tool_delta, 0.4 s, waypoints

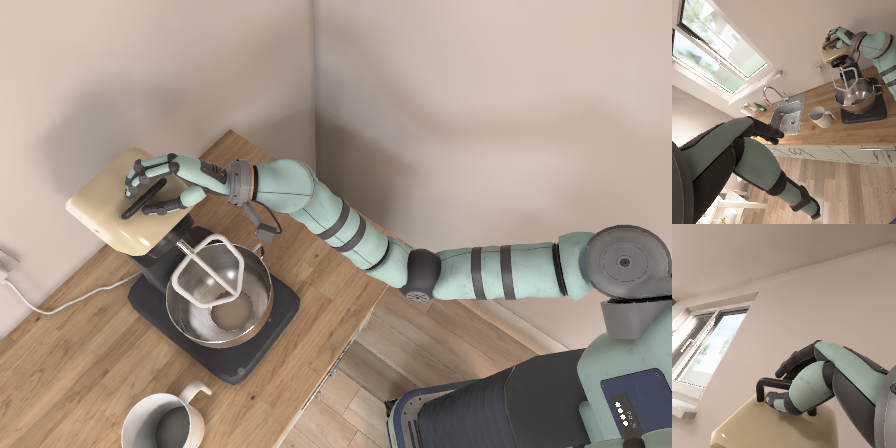R -240 510 290, -88 26 -39, -38 -88 27, 20, tips 13 23 104, 18 56 105, 4 55 105. L 218 358 -7, 0 100 0, 99 0 16, 81, tips 13 10 103, 18 -89 104, 3 -89 105. Camera 1007, 3 89 45, 100 -3 0

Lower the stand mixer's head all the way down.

R500500500500500499491t500504500i500495500m500494500 L500500500500500500500
